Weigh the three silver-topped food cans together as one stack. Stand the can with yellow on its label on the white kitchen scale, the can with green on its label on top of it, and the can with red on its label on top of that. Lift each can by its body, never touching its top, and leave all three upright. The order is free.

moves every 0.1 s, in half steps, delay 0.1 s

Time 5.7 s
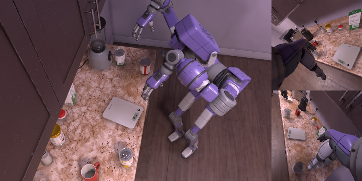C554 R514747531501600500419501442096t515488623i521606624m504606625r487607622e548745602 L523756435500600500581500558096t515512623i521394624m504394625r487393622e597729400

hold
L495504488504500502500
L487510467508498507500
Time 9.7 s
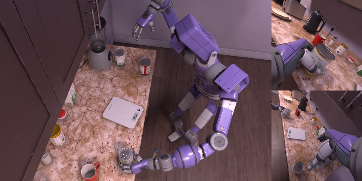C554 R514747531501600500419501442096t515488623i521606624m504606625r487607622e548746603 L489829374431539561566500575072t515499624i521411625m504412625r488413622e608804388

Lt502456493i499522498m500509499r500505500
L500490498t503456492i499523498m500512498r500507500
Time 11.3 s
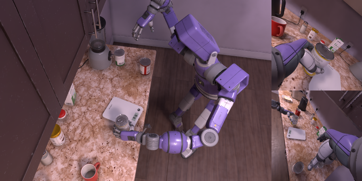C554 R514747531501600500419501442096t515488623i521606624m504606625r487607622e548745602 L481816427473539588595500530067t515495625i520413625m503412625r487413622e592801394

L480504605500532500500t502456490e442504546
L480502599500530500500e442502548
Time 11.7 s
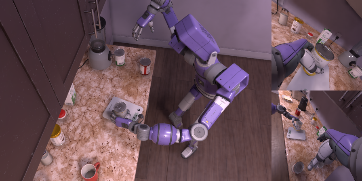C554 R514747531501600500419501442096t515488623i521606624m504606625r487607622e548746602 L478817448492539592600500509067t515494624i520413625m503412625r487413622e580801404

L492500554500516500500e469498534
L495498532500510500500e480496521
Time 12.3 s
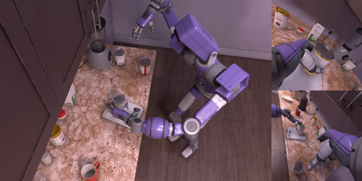C554 R514747531501600500419501442096t515488623i521606624m504606625r487607622e548746602 L477818455499539592600500501067t515494624i520413625m503412625r487413622e576801408

L500506500
L500516500
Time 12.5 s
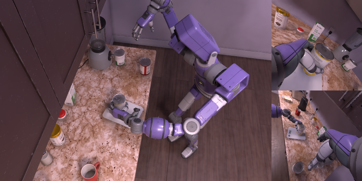C554 R514747531501600500419501442096t515488623i521606624m504606625r487607622e548746602 L477819455499539592600500501067t515494624i520413625m503412625r487413622e576801409

L502526500
L502530502
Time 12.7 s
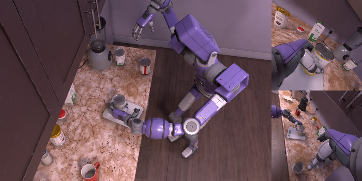C554 R514747531501600500419501442096t515488623i521606624m504606625r487607622e548746602 L477821455499539592600500501067t515494624i520413625m503412625r487413622e576803409

L502528502
L500520500
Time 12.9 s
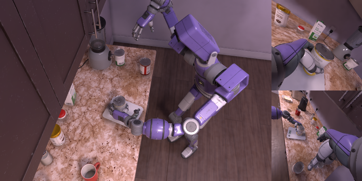C554 R514747531501600500419501442096t515488623i521606624m504606625r487607622e548746602 L477824456499539592600500501067t515494624i520413625m503412625r487413622e576804410

L500510498
L500506498
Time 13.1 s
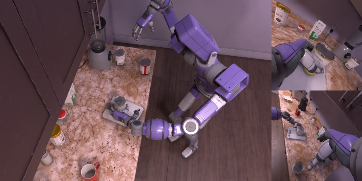C554 R514747531501600500419501442096t515488623i521606624m504606625r487607622e548745602 L477825456499539592600500501067t515495624i521413625m504412625r487413622e576805411

hold
L500504498
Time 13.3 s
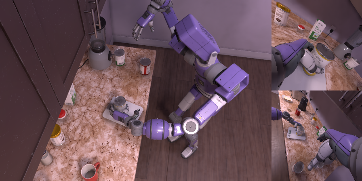C554 R514747531501600500419501442096t515488623i521606624m504606625r487607622e548746602 L477825456499539592600500501067t516495624i521413625m504412625r487413622e576805411

hold
Lt501458492i500524497m500513498r501507500
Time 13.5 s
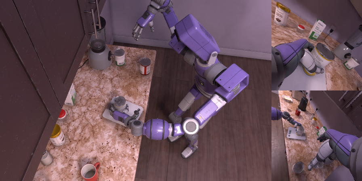C554 R514747531501600500419501442096t515488623i521606624m504606625r487607622e548746602 L477825456499539592600500501067t516495624i521413625m504412625r487413622e576805411

R494506502496500496500 Lt500479499i500511500m500506500r501503500
R488514505491500491500 Lt500501500i499500500m500500501r499500500
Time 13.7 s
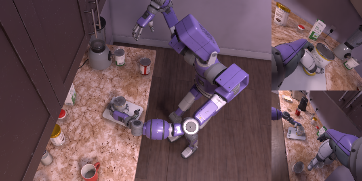C554 R514748531502600499419501442096t515488623i521606624m504606625r487607622e547746603 L477825456499539592600500501068t516495625i521413625m504412625r488413622e576805411

R477524510483502485500 L498502500i499499500m500499500r500499500
R469532514477502480500e468568503 Lt500501500i500498500m500498500r500498500
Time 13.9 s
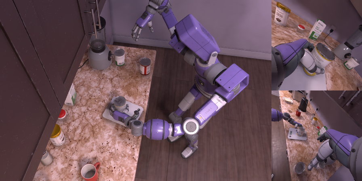C554 R512750532507600493419502442096t515488623i521606624m504606625r487607622e543753603 L477825456499539592600500501071t516498624i521412625m504411626r487412622e576805411

R465538513476502476500e505552514 L498500500t499500500i500498500m500497500r500497500
R465542515474502474500e536534523 L500498498t499501500i500497500m500496500r500496500
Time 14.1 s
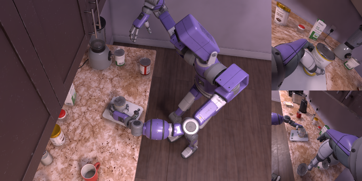C554 R508755533517597482419504442096t515488623i521606624m504606625r487607622e542758604 L477825456499539592600500501074t516499624i521410625m504409626r487410622e576805411

R462548521470504474500e552524524 L503494490t499508499i500491500m500492500r500491500
R460552525470506474500 L500486474t499511500i500488500m500487500r500487500
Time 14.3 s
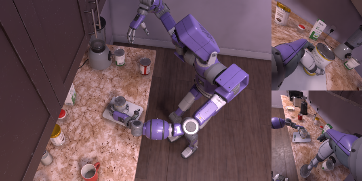C554 R506758534524594475419505442096t515488623i521606624m504606625r487607622e547761606 L477825455499539592600500501079t515501624i521407626m504406626r487407622e576804411

R457556531470512474500 L500480454t500513498i500490499m500488499
R457558537472516476500 L501474434t500507499i500493499r500492500
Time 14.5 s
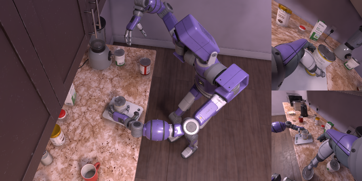C554 R501764537532588464417507444096t515488623i521606624m504606625r487607622e553763608 L477823451499539592600500501096t515510624i521397625m504397626r487398622e576803410

R458562545472520480500 L506470420m500497500r500495500
R460564549475524482500 L516464421
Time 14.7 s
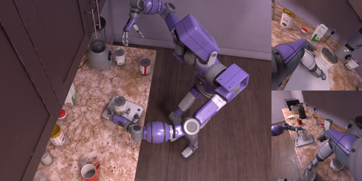C554 R496771542536579450413508451096t515488623i521606624m504606625r487607622e558764610 L478819440499539592600500501096t515513623i521395624m504394625r487393622e575800408

R462566555477528484500 L535464433e532480456
R463566561481534486500 L564466451e569496433
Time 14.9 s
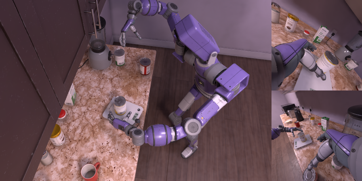C554 R492778547535572440409510459096t515488623i521606624m504606625r487607622e562766611 L482815434499539592600500501096t515513623i521394624m504394626r487393622e578798404

R469562564487536491500 L590472473e596510423
R475558566490538495500 L605476490e608514430
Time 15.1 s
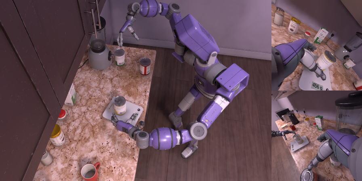C554 R489783552531569434406511468096t515488623i521606624m504606625r487607622e567767612 L489813432499539592600500501096t515513623i521394624m504394626r487393622e588799396

R477556566494540498500 L604476498e607508440
R479552567498542498500 L600476504e600502454
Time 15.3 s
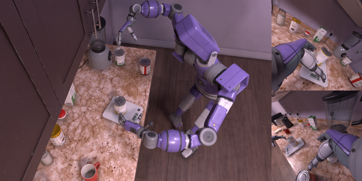C554 R486790561519566428402512485096t515488623i521606624m504606625r487607622e572768612 L503810432499540592600500502096t515513623i521394624m504394626r487393622e599800390

R481548563500540500500 L584482503e583500466
R483544563502540500500 L562484501e560496479
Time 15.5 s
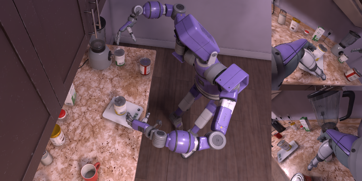C554 R484793566511566426401512496096t515488623i521606624m504606625r487607622e577768612 L510808432498540592600500502096t515513623i521394624m504394626r487393622e609799386

R483544563504540500500 L538494501
R483544563504542502500 L516494501
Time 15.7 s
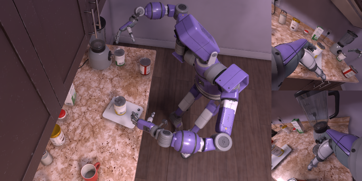C554 R482798572500567426401512511096t515488623i521606624m504606625r487607622e581768612 L514807432499539592600500501096t515513623i521394624m504394626r487393622e613799384

R485544559504542502500 L504500500
R490542555502540502500
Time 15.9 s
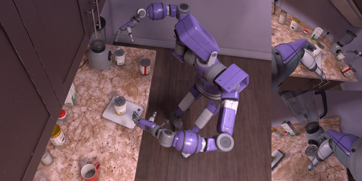C554 R480803578489568427404511525096t515488623i521606624m504606625r487607622e584766611 L515807432499539592600500501096t515513623i521394624m504394626r487393622e613799384

R492542550502540504500
R497542538497540508500
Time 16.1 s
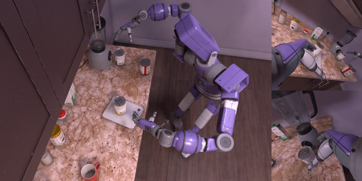C554 R478807584477568430409510539096t515488623i521606624m504606625r487607622e586764611 L515807432499539592600500501096t515513623i521394624m504394626r487393622e613799384

R504538522495538510500
R511536507493538513500
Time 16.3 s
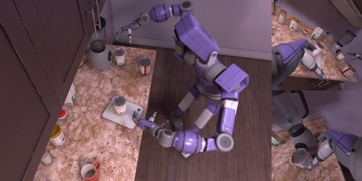C554 R478811587466566433414508551096t515488623i521606624m504606625r487607622e588760610 L515807432499539592600500501096t515513623i521394624m504394626r487393622e613799384

R517534493489536517500e452374472
R524530478484530521500e432396473
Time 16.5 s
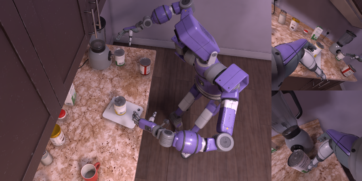C554 R479815586453561436421505562096t515488623i521606624m504606625r487607622e584746607 L515807432499539592600500501096t515513623i521394624m504394626r487393622e613799384

R528528470484530523500e445452486
R535526461484528525500
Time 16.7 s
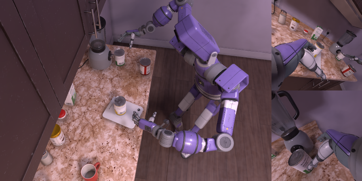C554 R483819582440551439430502571096t515488623i521606624m504606625r487607622e578740605 L515807432499539592600500501096t515513623i521394624m504394626r487393622e613799384

R535522459486524525500
R527514462488518521500
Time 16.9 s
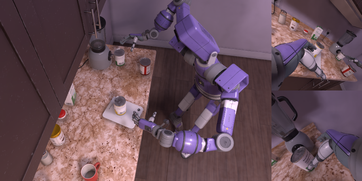C554 R486820579433545441434501575096t515488623i521606624m504606625r487607622e576743607 L515807432499539592600500501096t515513623i521394624m504394626r487393622e613799384

R516508473491512513500
R507502489
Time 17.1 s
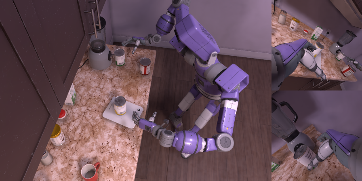C554 R487821576428539443438500579096t515488623i521606624m504606625r487607622e575746608 L515807432499539592600500501096t515513623i521394624m504394626r487393622e613799384

R502500496
hold
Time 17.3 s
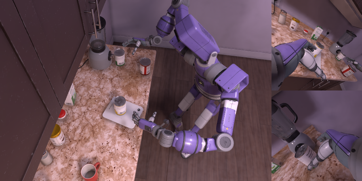C554 R488821576427538443438500579096t515488623i521606624m504606625r487607622e575747608 L515807432499539592600500501096t515513623i521394624m504394626r487393622e613799384

hold
R481510486t500505501i500495501m500495500r500495500
R462520473
